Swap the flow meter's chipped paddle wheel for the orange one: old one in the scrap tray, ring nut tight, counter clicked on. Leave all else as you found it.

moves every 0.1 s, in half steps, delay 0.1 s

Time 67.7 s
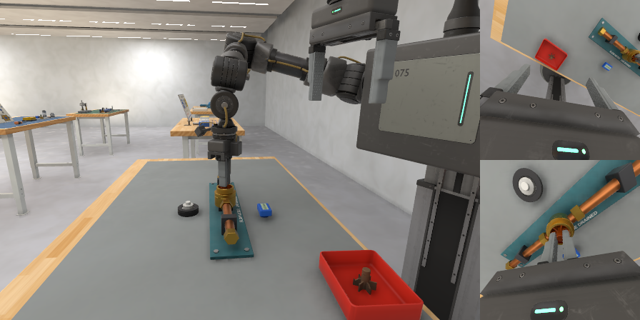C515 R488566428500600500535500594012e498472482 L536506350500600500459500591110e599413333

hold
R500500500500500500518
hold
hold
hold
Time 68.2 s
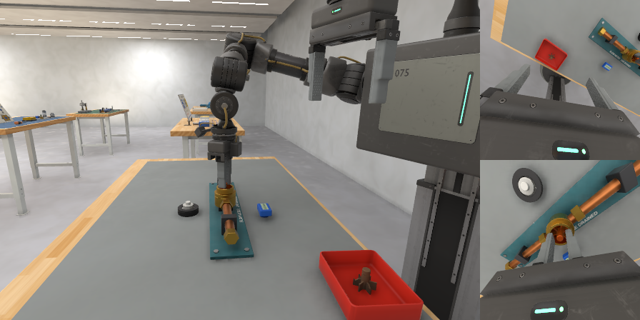C515 R488566428500600500535500594029e498472482 L536506350500600500459500591110e599413333

hold
hold
R500484500e505482496
R500470500500500500510e507474500
R494470498500504500500
R484478499500512500500
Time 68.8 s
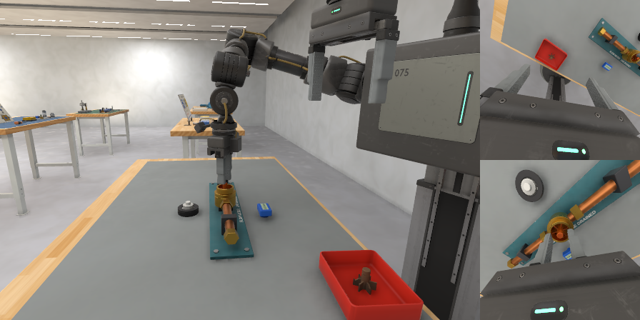C515 R488563428500600500535500594030e498469482 L536506350500600500459500591110e599413333

R463492497500524500500
R442504492500532500500
R424518491500542500500
R415528490502548501500
R424538491502546501500
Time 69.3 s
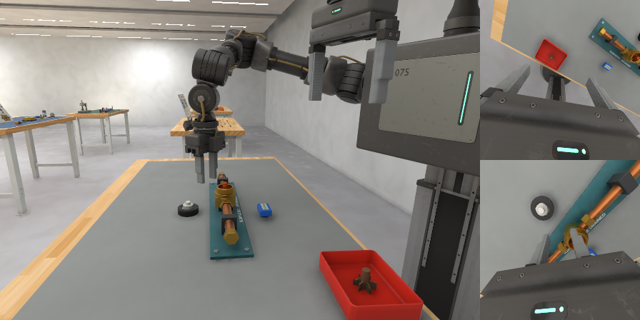C515 R474563426501600500560500580040e498470479 L536506350500600500459500591110e599412333

R442540492499538502500
R466536496499526502500
R484528499499514502500
R496516499501506503500
hold
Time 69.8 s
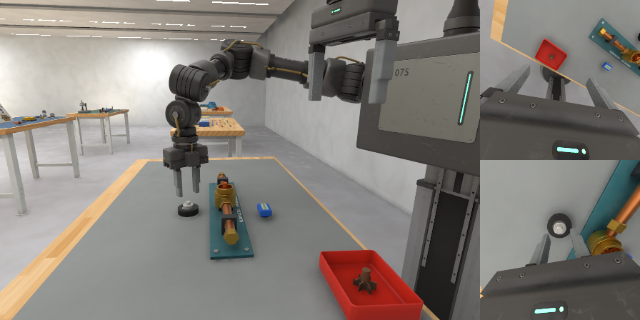C515 R463572425500600500579500562040e495479472 L536506350500600500459500591110e599412333

R501500498500500500500
R500500500
hold
R502502501
R502510501
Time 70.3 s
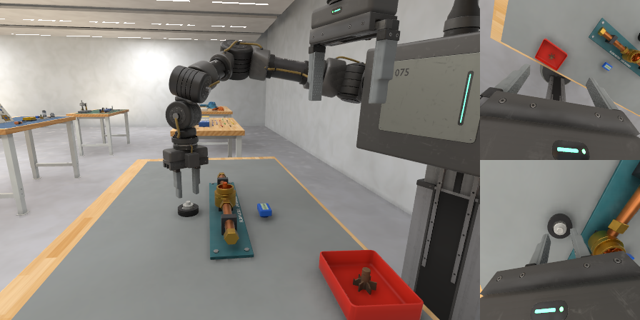C515 R463572425500600500579500562040e495479471 L536506350500600500459500591110e599412333

R500520500
R500522500
R500520500
R500518500
R501514498
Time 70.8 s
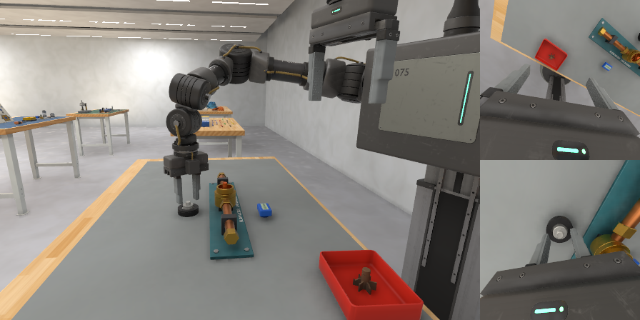C515 R463577425500600500579500562040e494482471 L536506350500600500459500591110e599412333

R501508498
hold
hold
R502500501500500500467
hold
hold
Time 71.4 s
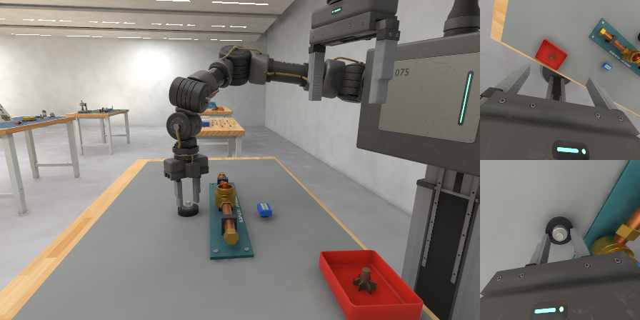C515 R463579425500600500579500562040e494483471 L536506350500600500459500591110e599412333

hold
hold
hold
hold
hold
R500480500500498500500
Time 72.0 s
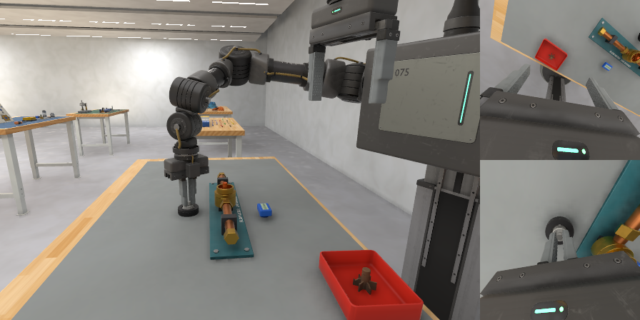C515 R463579425500600500579500562012e494483471 L536506350500600500459500591110e599412333

R502460501500494500500
R512438501500482500500
R523426501500470500500
R539424503500466500500
R554432506501464498500
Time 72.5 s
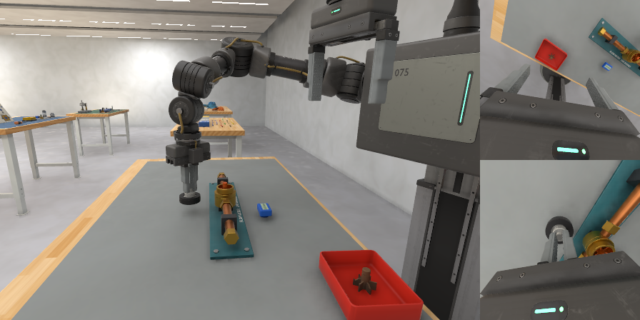C515 R465567425499600500570500571012e496475474 L536506350500600500459500591110e599412333

R565442508501464498500e520448531
R571454510501466498500
R574468510500468500500
R566482507500472500500
R544502503501480498500
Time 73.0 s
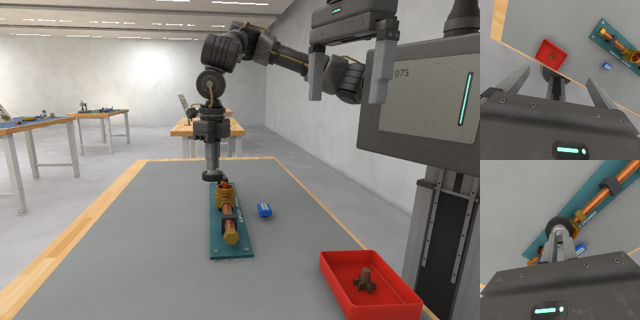C515 R482553427499600500544500590012e500463482 L536506350500600500459500591110e599413333

R523518501499488497500
R508530498
R503530499500498500500
R502518501
R502506501
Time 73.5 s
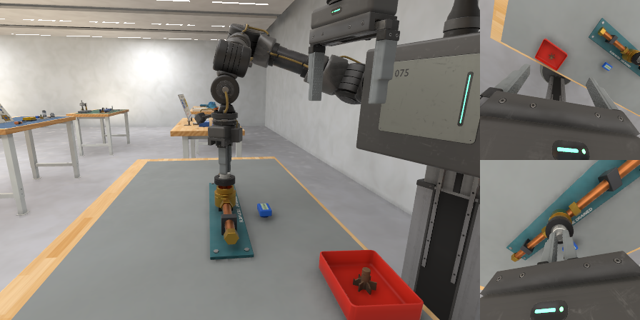C515 R489558427500600500534500594012e500465483 L536506350500600500459500591110e600413333

R500500500
hold
hold
R500504500
R500506500
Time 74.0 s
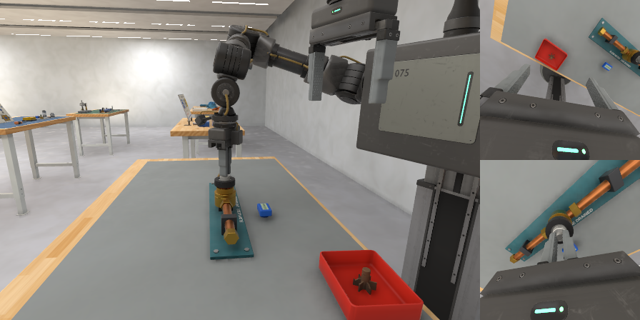C515 R489558427500600500534500594012e500466483 L536506350500600500459500591110e600413333

R500510500
R500510500
R500510500
R500510500
R500508500
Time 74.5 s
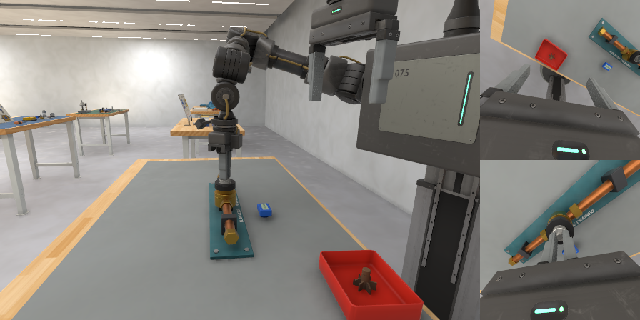C515 R489561428500600500534500594012e499468483 L536506350500600500459500591110e600413333

R502504501
R503502499
hold
hold
hold
R500502500500500500540
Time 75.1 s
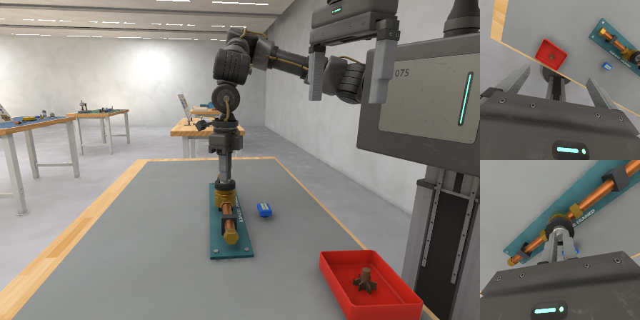C515 R489562428500600500534500594012e499468483 L536506350500600500459500591110e600413333

R500502500500500500540
R500500500500500500540
R498500499500500500538
hold
hold
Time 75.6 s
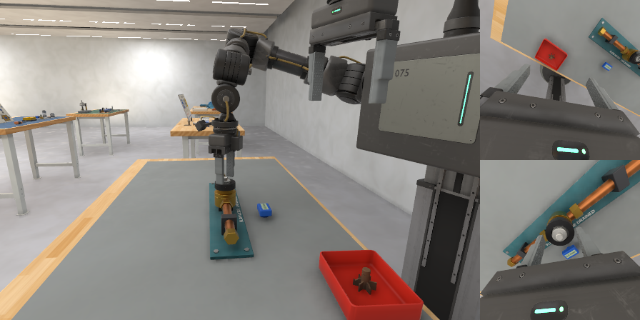C515 R489562428500600500534500594068e499469483 L536506350500600500459500591110e599413333

hold
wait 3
R500510500
R500518500
R500522500
R500520500
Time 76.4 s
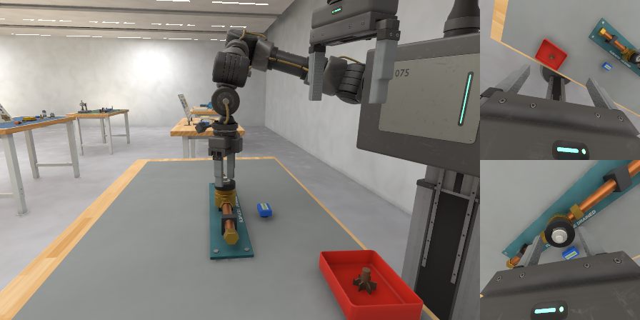C515 R489564428500600500534500594069e498470482 L536506350500600500459500591110e600413333

R500516500
R500510500500500500479
hold
R500500500500510500500
R500498500500548500500
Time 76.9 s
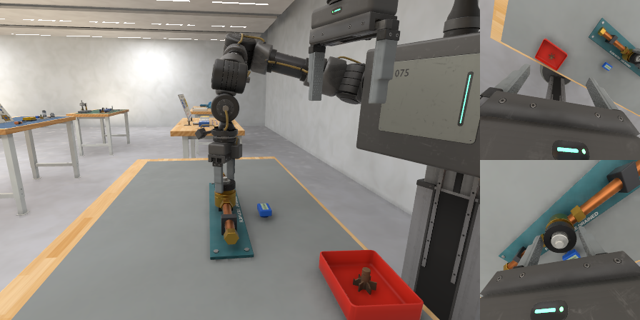C515 R489568428500600500534500594069e497472482 L536506350500600500459500591110e600413333

R500500500500588500500e499504504
R500500500500608500500
R500500500500614500500
R500500500500616500500
R500500500499614502500e499506502
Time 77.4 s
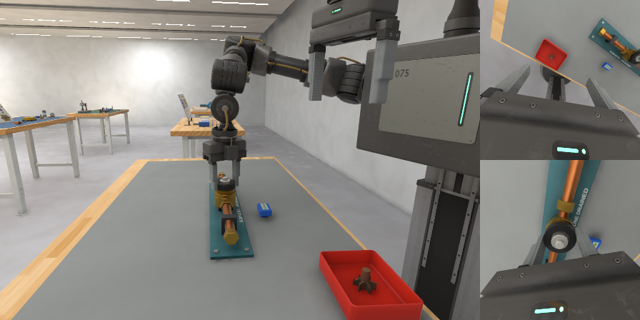C515 R489568428500600500590500545057e497474483 L536506350500600500459500591110e600413333

R500500500499612502500
R500500500500612500500
R500500500500612500500e501496498
R500500500499614502500
R500500500502612501500e500496500
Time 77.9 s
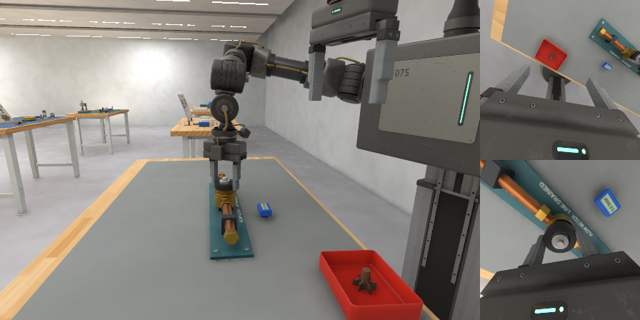C515 R489568428500600500583500445057e497476483 L536506350500600500459500591110e599413333

R500500500502614501500
R500500500502614501500e498504499
R500500500502614501500e501490496
R500500500502614501500
R500500500502612501500
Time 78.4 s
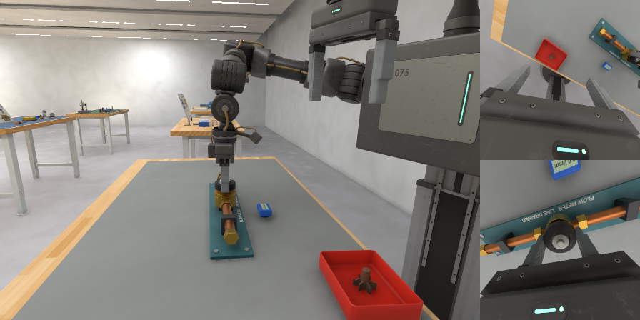C515 R489568428500600500494500400057e497476483 L536506350500600500459500591110e599412333

R500500500500614500500e499506497
R500500500500612500500e502492494
R500500500500614500500e502488494
R500498500500614500500
R500498500500612500500
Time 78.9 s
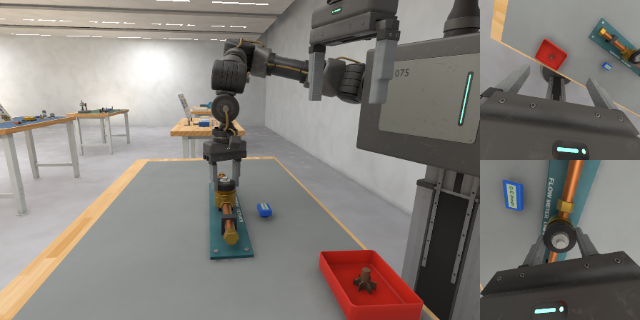C515 R489568427500600500410500456057e497475483 L536506350500600500459500591110e599413333

R500498500500614500500e499508502
R500498500500612500500e502488497
R500498500500612500500
R500498500500614500500e500500500
R500498500500606500500
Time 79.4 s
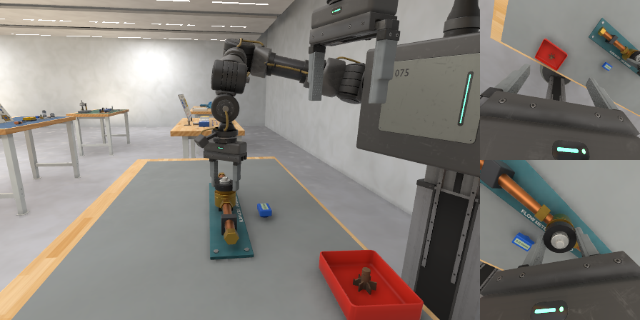C515 R489568427500600500417500555057e497476483 L536506350500600500459500591110e599413333

R500498500500566500500
R500498500500526500500
hold
hold
R500498500500496500511
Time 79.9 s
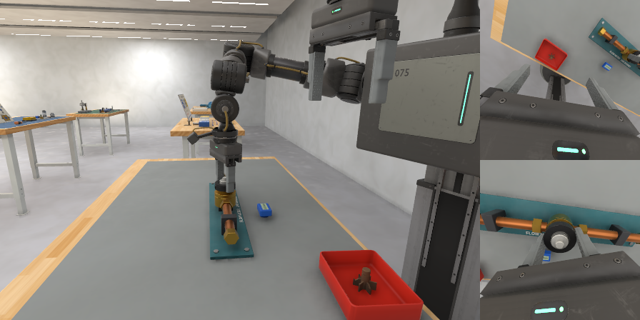C515 R489568428500600500454500589057e496477483 L536506350500600500459500591110e599413333

R500498500500484500500
R502498501500448500500
R502500501500410500500e503486499
R500500500500392500500
R500500500500388500500
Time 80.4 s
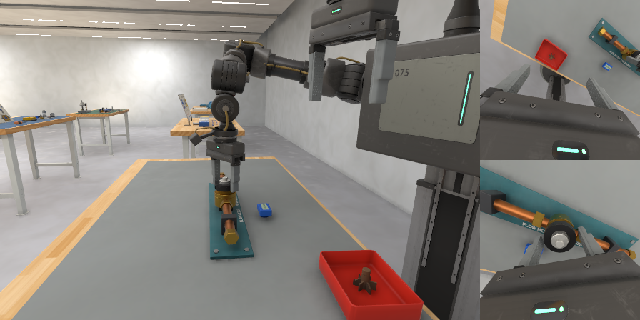C515 R489568428500600500426500567068e497476483 L536506350500600500459500591110e599413333

R500500500501388498500e502488494
R500500500500390500500
R500500500500388500500
R502500501500386500500e503484495
R500498500500388500500
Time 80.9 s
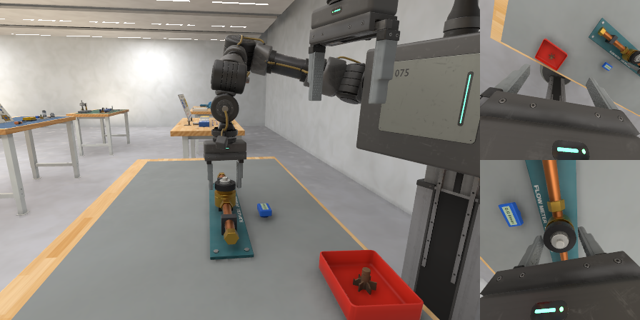C515 R489568428500600500405500470068e497473482 L536506350500600500459500591110e599413333

R501498498500388500500
R500500500500390500500
R500500500500386500500e503484492
R500500500500388500500e501494498
R500498500500388500500
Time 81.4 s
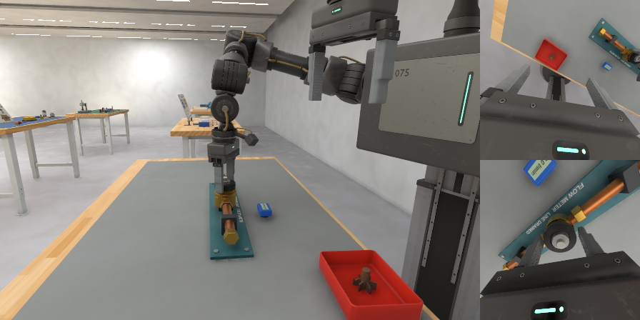C515 R489568428500600500477500403068e498469481 L536506350500600500459500591110e599413333

R500500500500388500500
R500500500500388500500
R500500500500388500500e499504504
R500500500498390499500
R500500500498388499500
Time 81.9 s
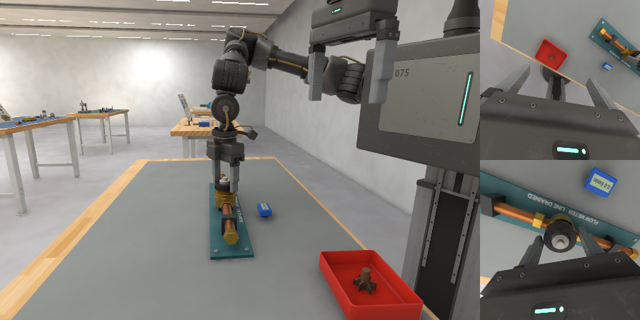C515 R489568428500600500572500431068e498469480 L536506350500600500459500591110e599413333

R500498500500386500500
R501500498500388500500
R500500500500388500500e497510505
R500500500500388500500
R501500503500396500480
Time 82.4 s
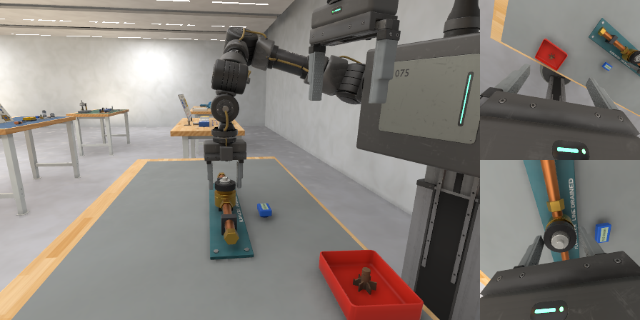C515 R489568427500600500596500527068e498469480 L536506350500600500459500591110e599413333

R500500500500432500500
R501498498500480500500
R501500498500540500500
R500500500500588500500
R500500500500610500500
